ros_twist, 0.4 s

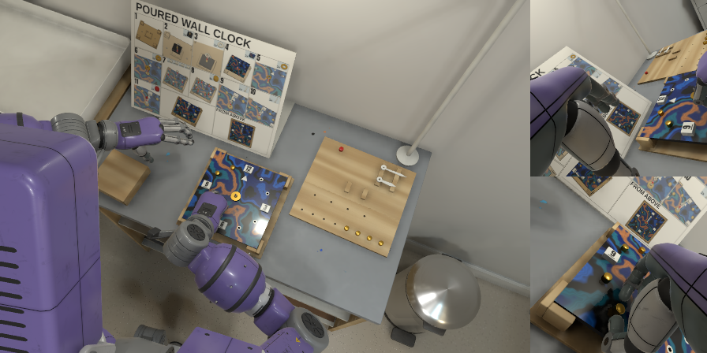R 416 -26 28, 7 0 -100, 100 -3 7, 11, tips 18 28 106, 18 65 108, 6 43 73, -10 40 65. L 512 100 139, 21 -31 -93, -53 76 -37, 96, tips 15 9 124, 21 -102 125, 4 -102 125, -12 -103 122. Base. Camera 152 -238 1033, 37 11 -92, 28 -96 0

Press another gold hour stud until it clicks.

right_twist: {linear: {x: 0.002, y: 0.000, z: 0.031}, angular: {x: 0.01, y: -0.02, z: 0.00}}
right_gripper: {position: 0.010}
right_thumb: {thumb_x: 0.000, thumb_y: 0.003, thumb_z: 0.000}
right_index: {index_x: 0.000, index_y: 0.000, index_z: 0.000}
right_middle: {middle_x: 0.000, middle_y: 0.000, middle_z: 0.000}
right_ring: {ring_x: 0.000, ring_y: 0.000, ring_z: 0.000}
left_twist: {linear: {x: 0.000, y: 0.000, z: 0.000}, angular: {x: 0.00, y: 0.00, z: 0.00}}
left_gripper: {position: 0.096}
left_thumb: {thumb_x: 0.000, thumb_y: 0.000, thumb_z: 0.000}
left_index: {index_x: 0.000, index_y: 0.000, index_z: 0.000}
left_middle: {middle_x: 0.000, middle_y: 0.000, middle_z: 0.000}
left_ring: {ring_x: 0.000, ring_y: 0.000, ring_z: 0.000}
cmd_vel: {linear: {x: 0.000, y: 0.000}, angular: {z: 0.000}}
